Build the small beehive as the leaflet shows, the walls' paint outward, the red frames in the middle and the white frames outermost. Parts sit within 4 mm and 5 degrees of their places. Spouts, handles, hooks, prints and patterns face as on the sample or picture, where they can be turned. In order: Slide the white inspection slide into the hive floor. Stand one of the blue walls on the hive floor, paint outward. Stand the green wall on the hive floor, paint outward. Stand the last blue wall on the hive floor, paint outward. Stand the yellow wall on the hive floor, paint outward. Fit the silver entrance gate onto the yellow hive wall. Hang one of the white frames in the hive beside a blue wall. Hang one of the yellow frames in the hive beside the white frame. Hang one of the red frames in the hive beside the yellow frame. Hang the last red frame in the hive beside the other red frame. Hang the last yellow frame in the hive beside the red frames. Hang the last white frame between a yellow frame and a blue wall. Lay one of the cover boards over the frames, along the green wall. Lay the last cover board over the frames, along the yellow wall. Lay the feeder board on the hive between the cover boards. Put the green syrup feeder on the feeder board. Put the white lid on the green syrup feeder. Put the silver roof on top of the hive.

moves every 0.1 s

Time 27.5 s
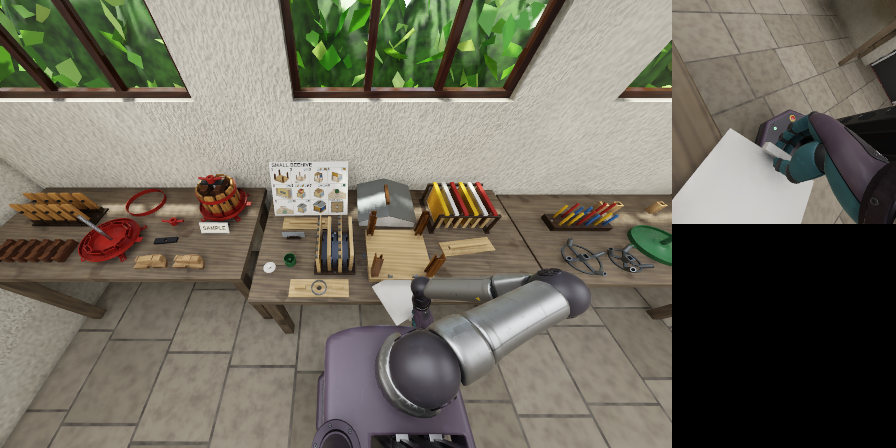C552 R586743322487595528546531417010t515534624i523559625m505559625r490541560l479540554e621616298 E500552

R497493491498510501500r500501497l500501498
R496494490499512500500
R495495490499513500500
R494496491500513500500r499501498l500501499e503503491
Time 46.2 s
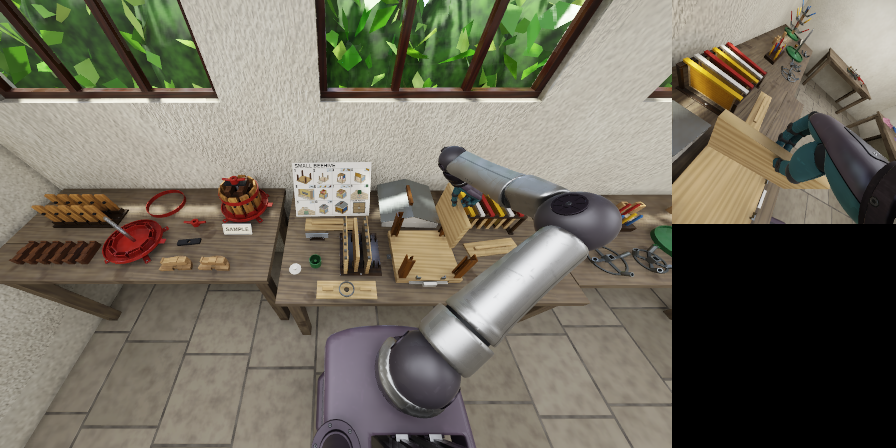C552 R620652396500600500600500501011t515534624i524560625m507559625r490542556l478541551e600571310 E500552

R572515495e521523492
R562513495500501499500
R548510495
R530506497
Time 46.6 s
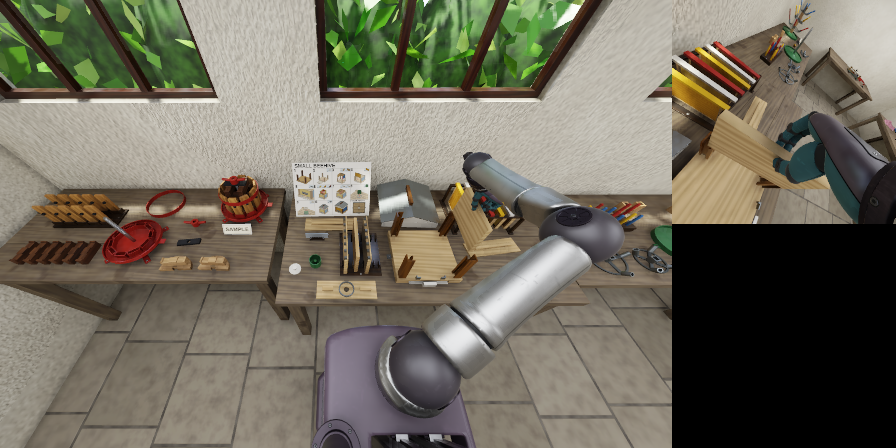C552 R638657395500600500600500500011t515534624i524560625m507559625r490542556l478541551e606577308 E500552

hold
hold
hold
hold
hold
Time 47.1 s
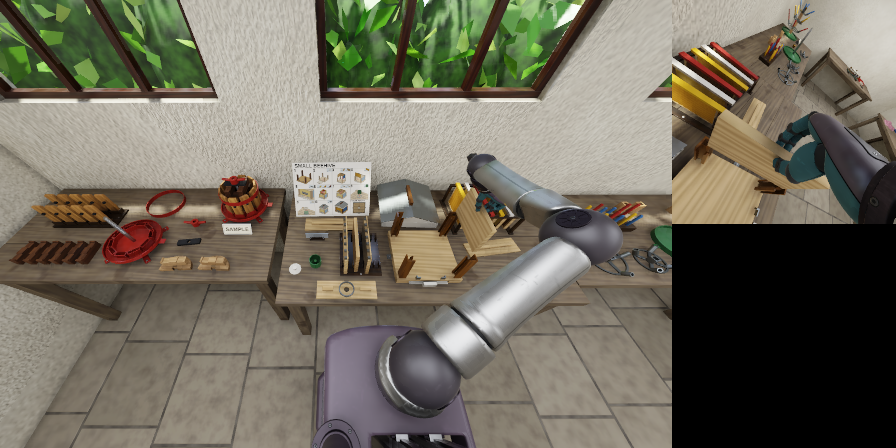C552 R641657395500600500600500500011t515534624i524560625m507559625r490542556l478541551e607579308 E500552

hold
R498498499
R497497499
hold
hold
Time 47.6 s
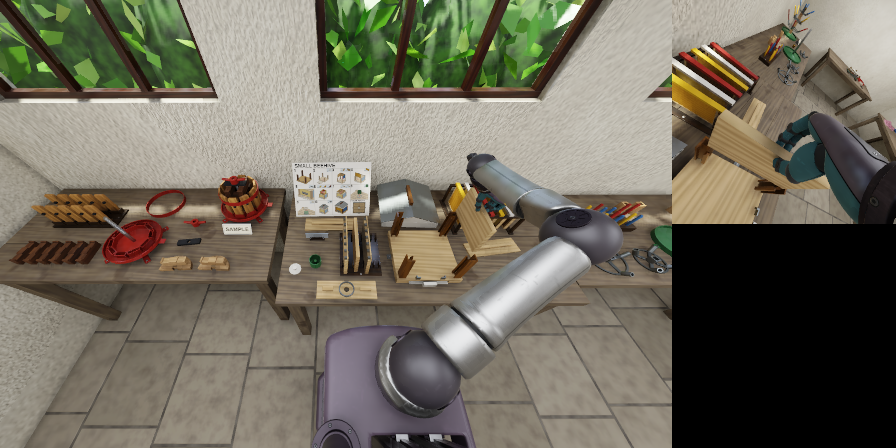C552 R641657395500600500600500500011t515534624i524560625m507559625r490542556l478541551e607578308 E500552

hold
hold
Rt501518494m498489495r499501499l501499501
hold
hold
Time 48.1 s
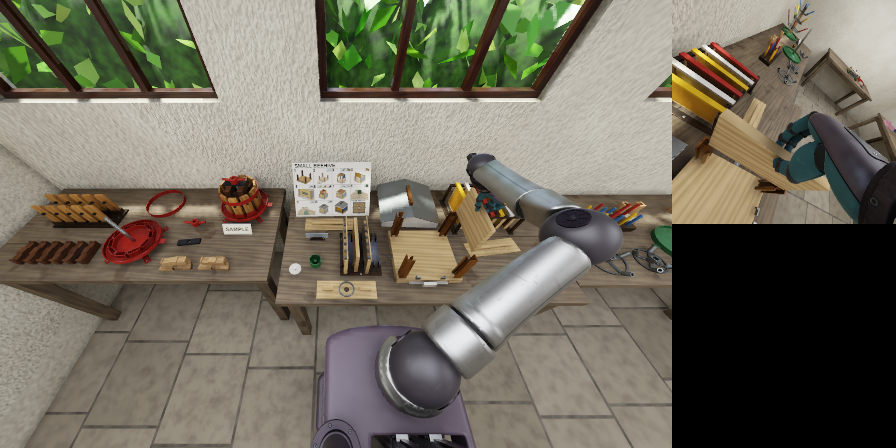C552 R641657395500600500600500500011t515533624i524560625m505559625r490543556l478540552e607578308 E500552

Rm500490495l501499501
hold
Rl501499501
hold
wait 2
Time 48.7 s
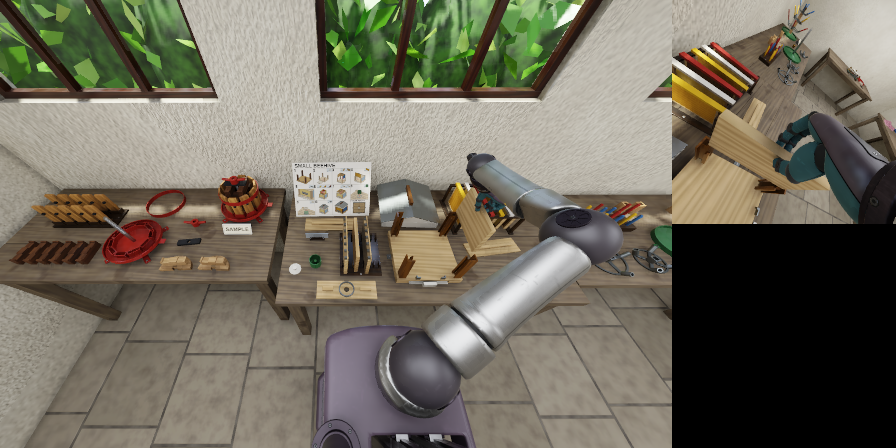C552 R641657395500600500600500500011t515533624i524559625m506559625r490543556l479539553e607578308 E500552

R499505498500499500500
R500512497500498500500
R500518497500497500500
R500520497500497500500
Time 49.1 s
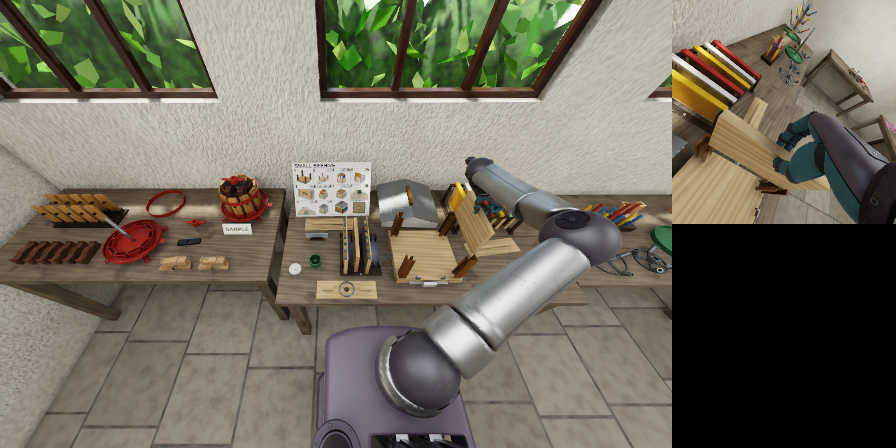C552 R641661395500600500600500502011t515533624i524559625m506559625r490543556l479539553e607580308 E500552

R500520497
R501522497
R501526498
R501532499
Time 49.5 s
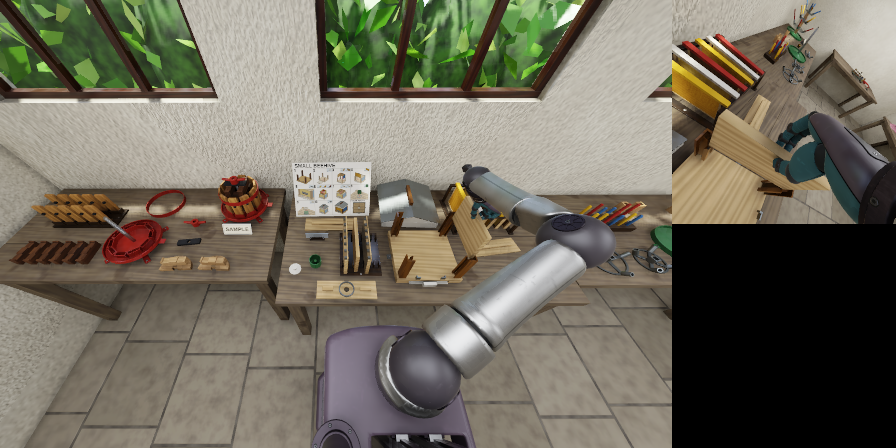C552 R641669395500600500600500504011t515533624i524559625m506559625r490543556l479539553e608583308 E500552

R500542499
R500551499
R499557499500500499500
R499559499
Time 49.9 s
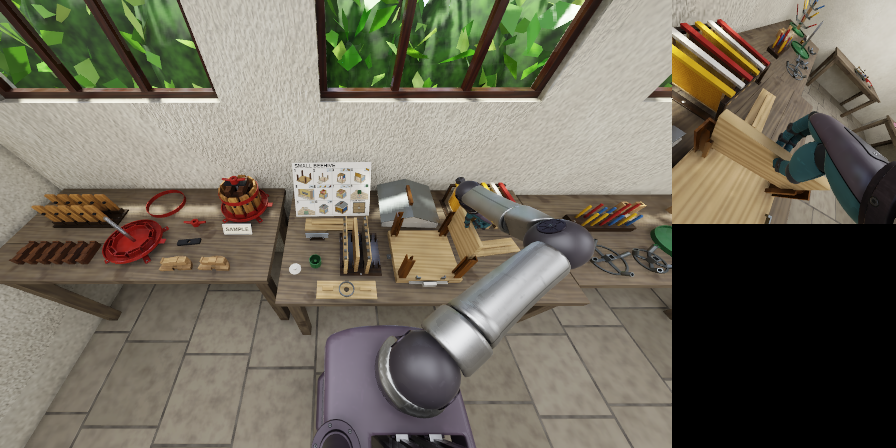C552 R642685395500600500600500504011t515533624i524559625m506559625r490543556l479539553e609591312 E500552

R499554499e501535512
R499546499e501532509
R499536498501500499500
R499526498
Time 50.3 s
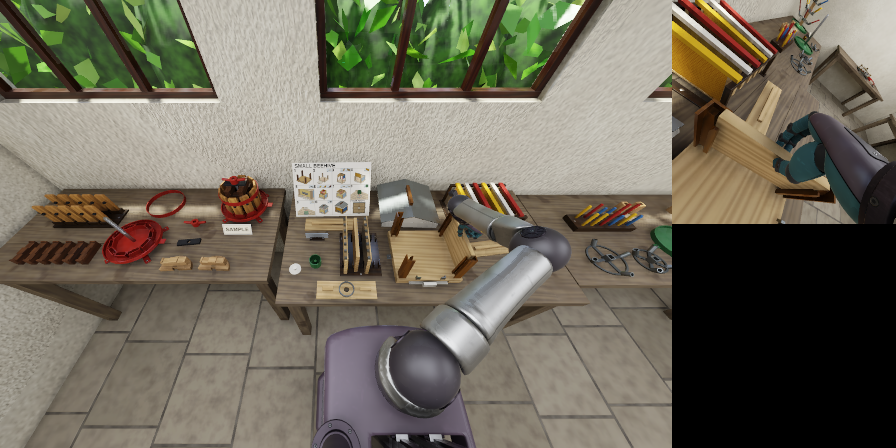C552 R642700394501600500600499504011t515533624i524559625m506559625r490543556l479539553e610601315 E500552

R499516499
hold
hold
hold
hold
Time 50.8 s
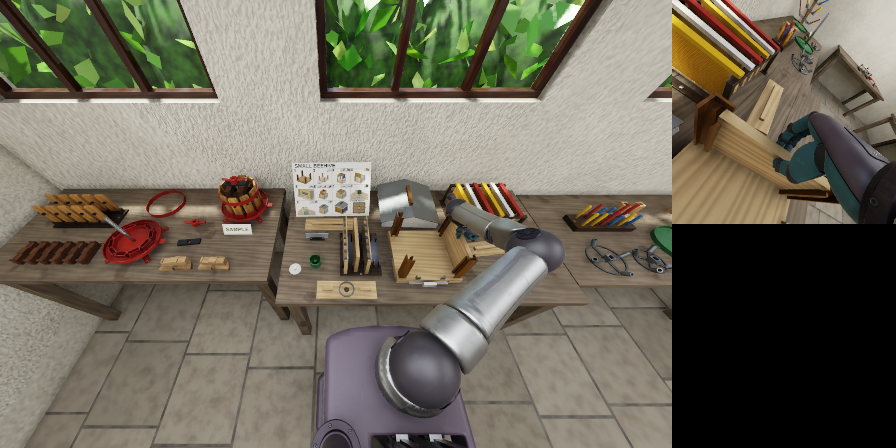C552 R642703395501600500600499503012t515533625i524560625m507559625r490543556l479539553e610604316 E500552

R499499499t500509498i499496499m500495498l500499501
Rt501500500i500499500m500499500l500500501
Rt500498500i500502500m500502500l500501500
R499498499t500496500i500504500m500504500l500501500
R499491499t500494500i500507500m500508500r500499502l501500501
R499481499m500507500r500500504l501499503
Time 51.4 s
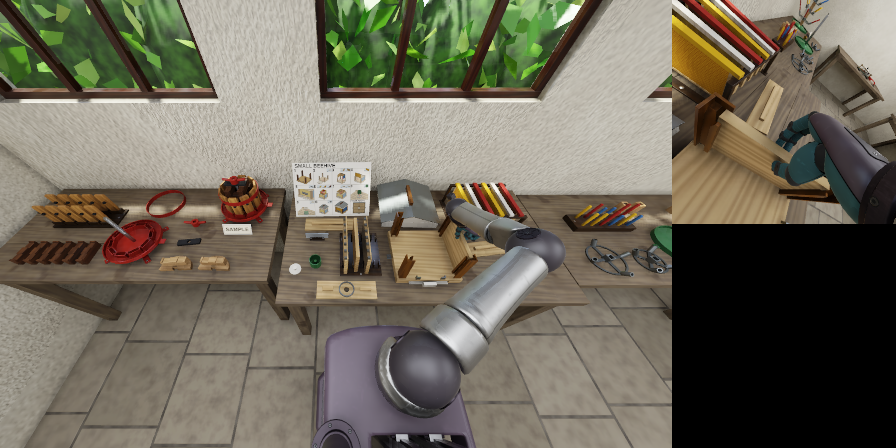C552 R642702395501600500600499504022t515528625i524565625m507565626r490542557l478539554e610603316 E500552

R495470499t500498500m500504500r500499504l501498503
R490465499i500501500r501497504l501500504
R476471499r501497504l500501503
R462481500r500498504l500501503
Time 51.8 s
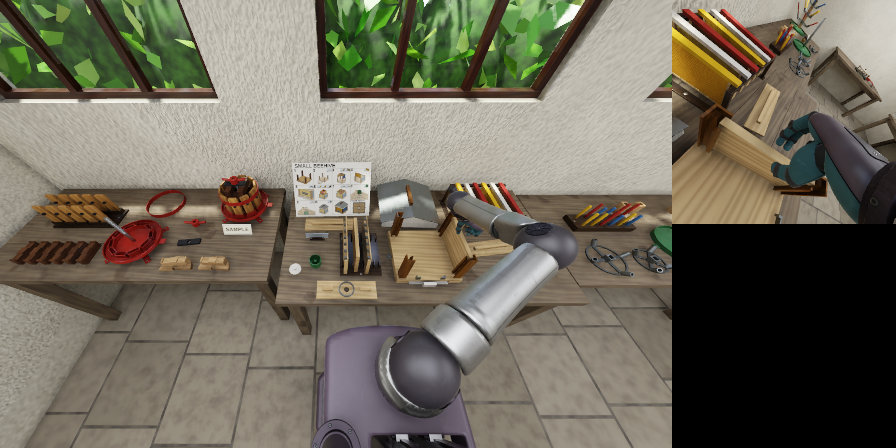C552 R638693395502600500600498503026t515527625i524567626m507567626r490540562l479539558e609597314 E500552

R447492501r500500502
R437498502r500500502
R431501502r500500502e485496517
R428503502
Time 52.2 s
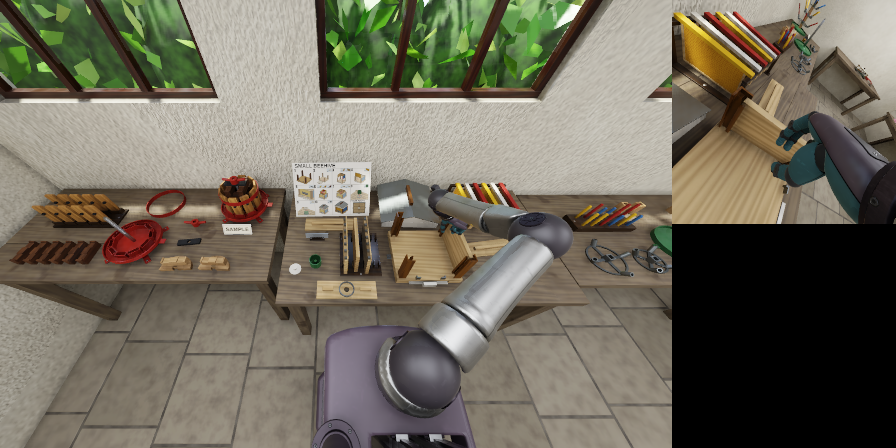C552 R619692396502600500600498503026t515527625i524567626m507567626r490539565l478539559e606593318 E500552

R427503502500501501500r500501501
R427504502
R427504502
R428504502
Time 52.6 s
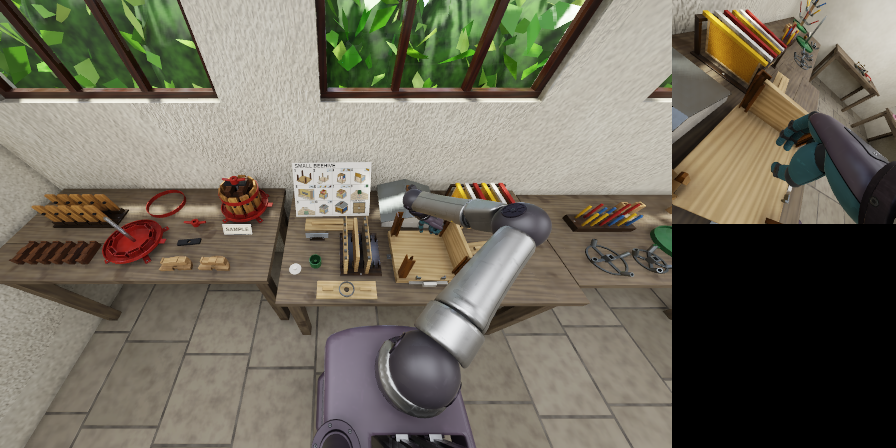C552 R597693397501600501600499503026t515527625i524567626m507567626r490540566l478539559e599592324 E500552

R427504502
R428504502e470509527
R427504502e468511527
R428504502499501501500e467513526
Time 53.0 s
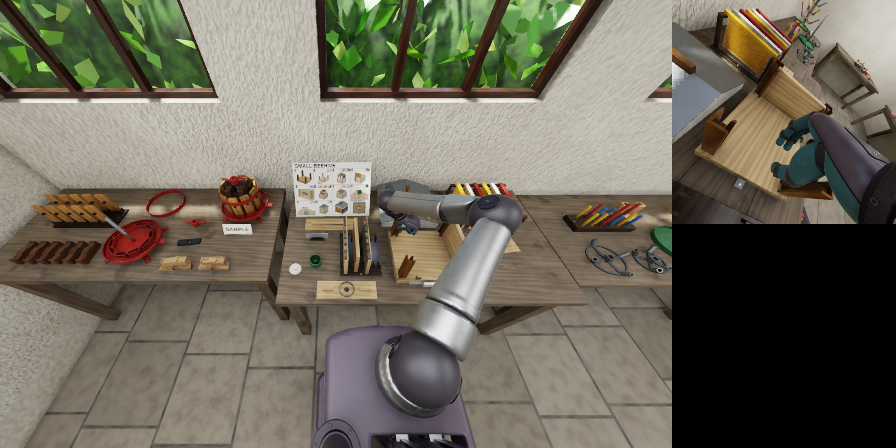C552 R572695398501600500600499502026t515527625i524567626m507567626r490540566l478539559e588595335 E500552

R428505502e463512526
R428505502e460514526
R430509502e458516525
R433513502e458520523
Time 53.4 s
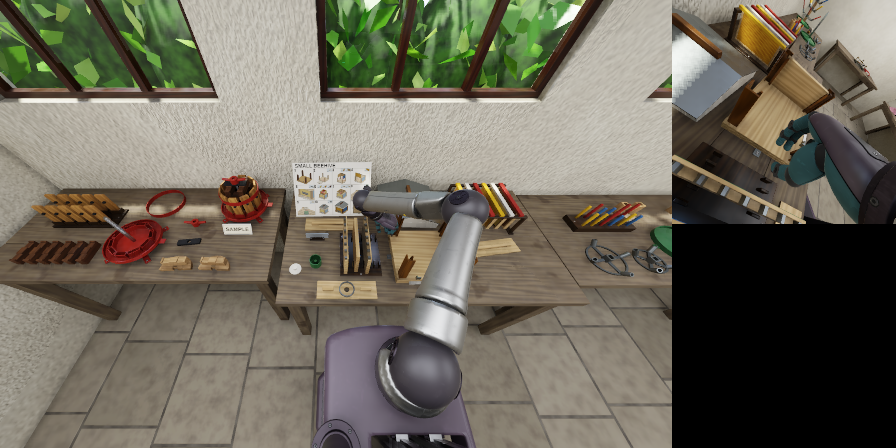C552 R553697398500600500600500501026t515527625i524567626m507567626r490540566l478539559e579598341 E500552

R444514501
R456512501501501500500
R473507500
R486504499
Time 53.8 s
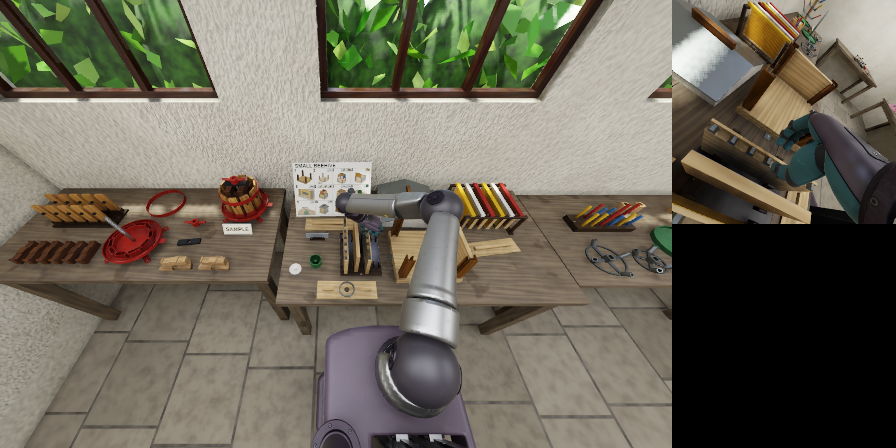C552 R539701399500600500600500501026t515527625i524567626m507567626r490540566l478539559e569603346 E500552

R495501499500500501500
hold
hold
hold
hold
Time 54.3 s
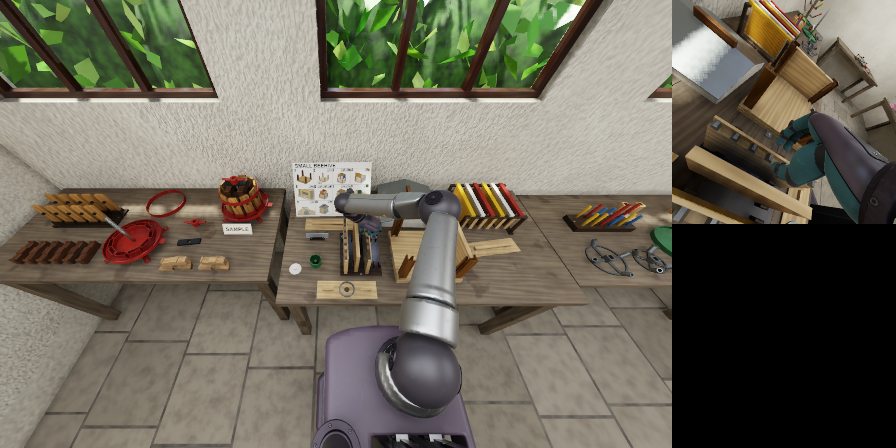C552 R538701399500600500600500501026t515527625i524567626m507567626r490540566l478539559e568604346 E500552

R501499499
R503499499
hold
hold
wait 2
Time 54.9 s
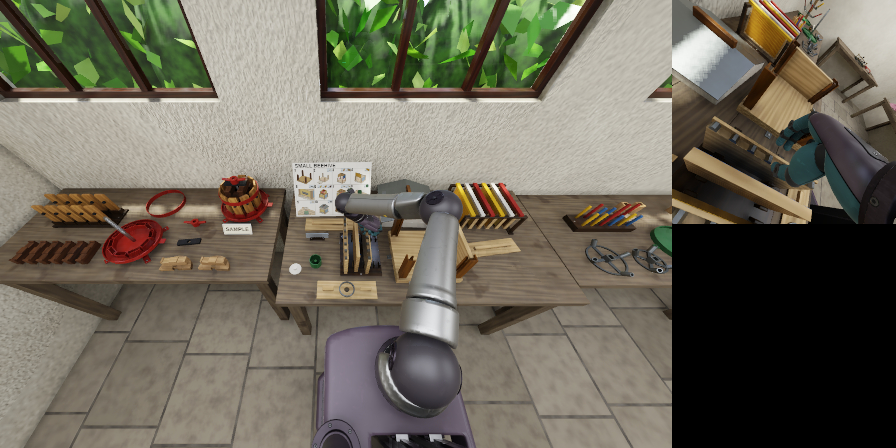C552 R539701399500600500600500501026t515527625i524567626m507567626r490540566l478539559e568603346 E500552

R500507500
R500515501
R500522501
R500523500
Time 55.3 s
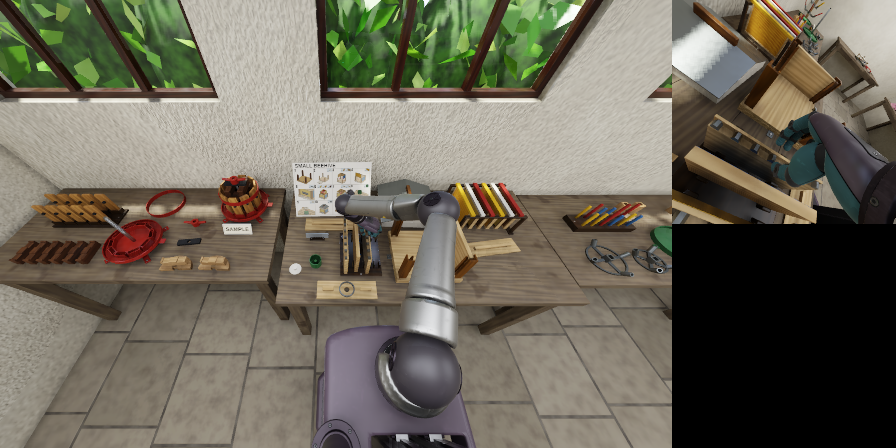C552 R539704399500600500600500501026t515527625i524567626m507567626r490540566l478539559e567606346 E500552

R500523499501500499500
R501521499
R500515499
hold
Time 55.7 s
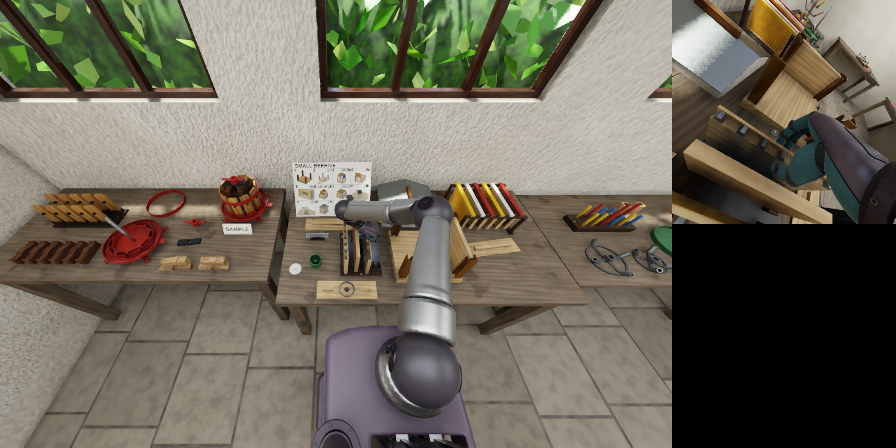C552 R539711399500600501600500501026t515527625i524567626m507567626r490540566l478539559e565610347 E500552

hold
R501500499
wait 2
Rt500506500i500494500m500494500
hold
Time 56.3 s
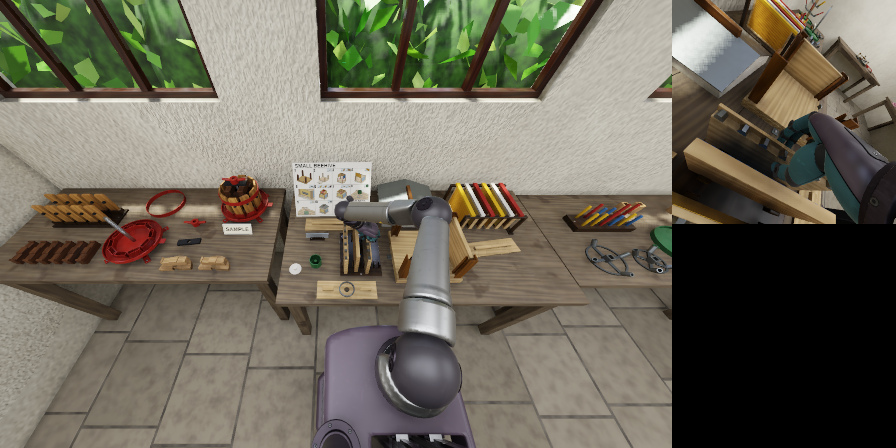C552 R539712400500600501600500501024t515528625i524566626m507566626r490540566l478539559e565611347 E500552

Rt500506500i500494500m500494500
Rt500506500i500494500m500494500
Rt500501500i500494500m500494500
Rt500505498i499497499m500498499
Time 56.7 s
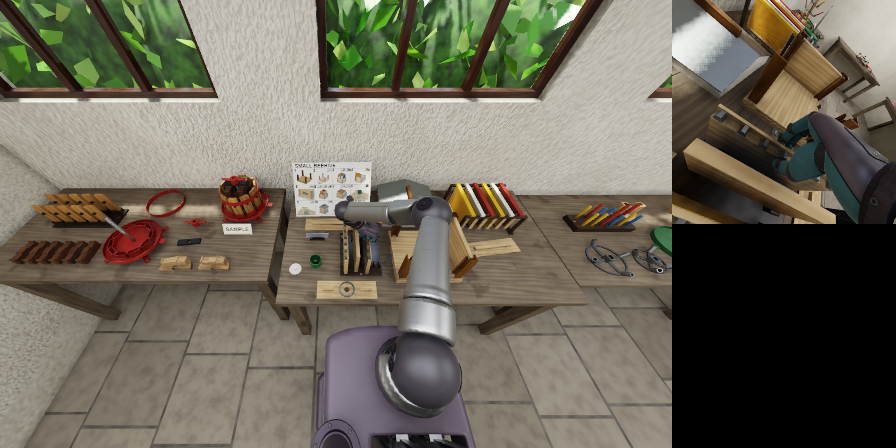C552 R539712400500600501600499501013t515532626i524560626m507560626r490540566l478539559e565611347 E500552

Rt501513496i498496498m499496497r500500498l501500498
Rt502521493i498494497m499494496r500500497
R500496499t502521493i498492497m499492496l501500497
R500492499i499490497m499490496r500500497
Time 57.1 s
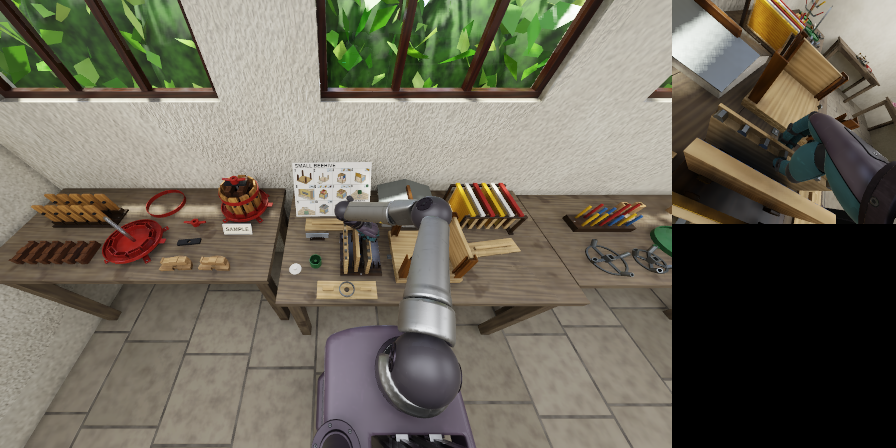C552 R539712399500600501600500501011t515534624i523560626m506560625r490540563l479539557e565611347 E500552

R501482499r500500497l501500498
R501470499l500500498
R502453499i498490496r500500497l500500498
R503439499501498500500e513462491
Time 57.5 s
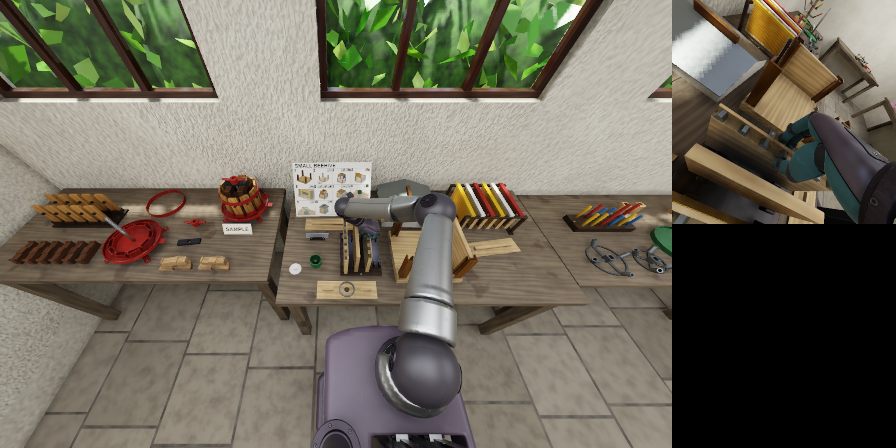C552 R539705399500600501600500501011t515534625i524559626m506560626r491540560l479539555e566606346 E500552

R509430500502495499500m500491496r499501497l500501498e519456486
R516428500504491499500
R525433501506486497500
R532441502508482496500r500501498l500501498
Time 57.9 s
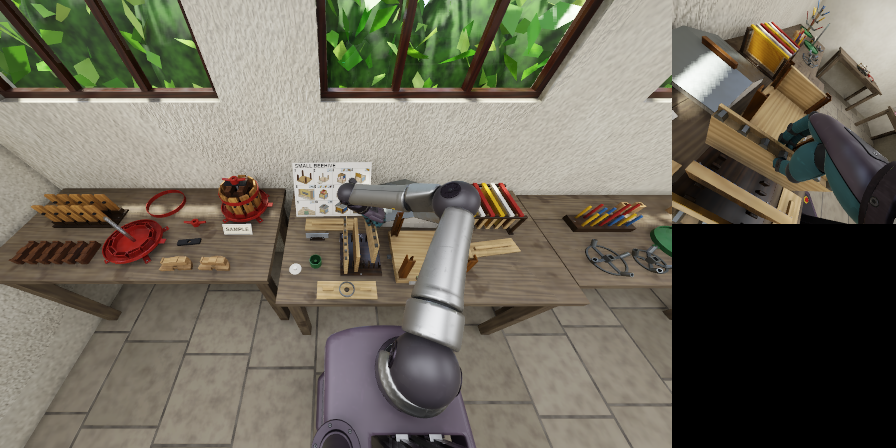C552 R543684400501600504600498509011t515534625i524559625m506559626r490541558l479540553e573591341 E500552

R536452503509479494500
R538461503509477494500
R539469504509477493500r500502499l500501499
R539474504508477493500
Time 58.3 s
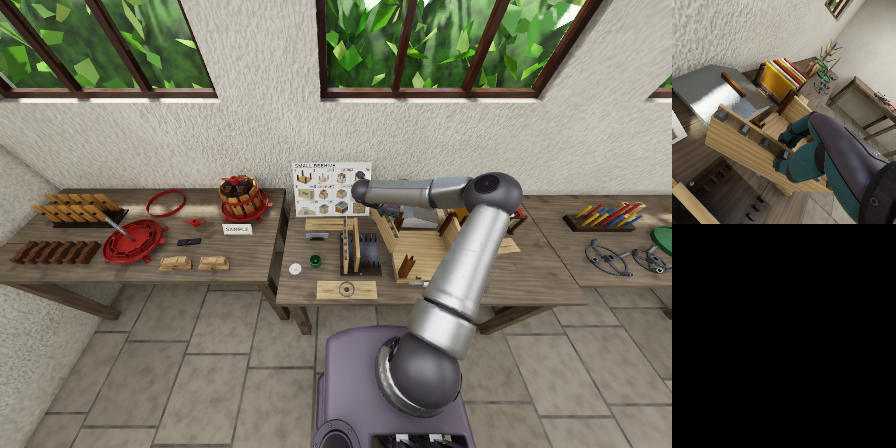C552 R554670402505599515595490531011t515534625i524559625m506559626r490542556l478541551e582578331 E500552

R539478504508477492500e526478468
R539480504507477491500
R540481505507477491500
R541481505506477491500
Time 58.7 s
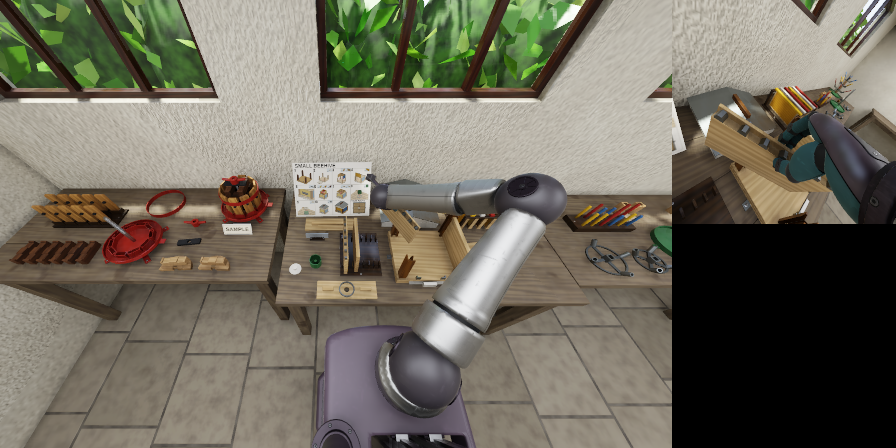C552 R566664404509597524583479552011t515534625i524559625m506559626r490543555l478542551e590571321 E500552

R541482506505477491500
R541483506504476490500
R541485507503476490500e521492468
R541487508502476490500
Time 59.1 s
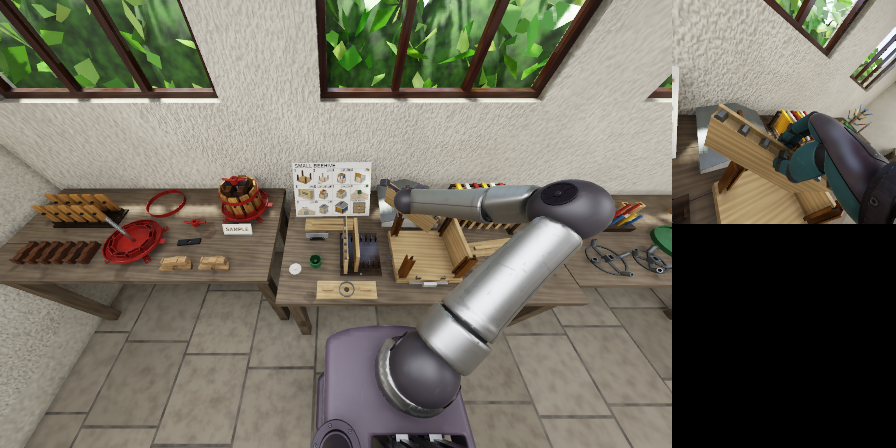C552 R579659407512594531565469570011t515534625i524559625m506559626r490543555l478542551e596566311 E500552

R541490509501477491500
R542492511500477491500
R541495512498477491500
R541497513495477492500
